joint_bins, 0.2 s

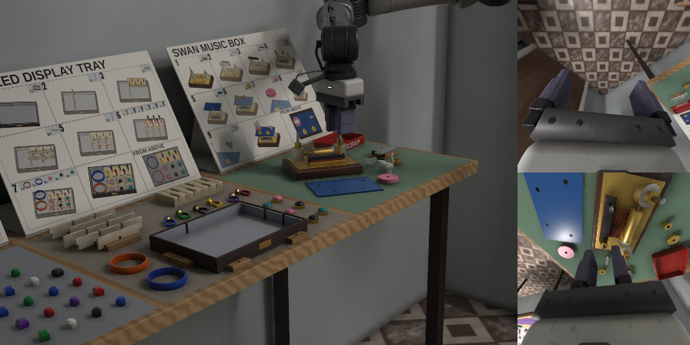R joints 44 80 -52 87 83 -83 54, 442 -600 104, 0 0 -100, -75 -66 0, 26. L joints 88 10 -82 91 88 -97 81, 497 -48 232, 0 0 -100, 0 -100 0, 94. Torso joints 368. Base. Camera 1998 -544 479, -95 -14 -29, -14 99 -3

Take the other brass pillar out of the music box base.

125 126 127 126 127 132 127 71 128 128 128 128 128 128 128 255 128 128 128 128
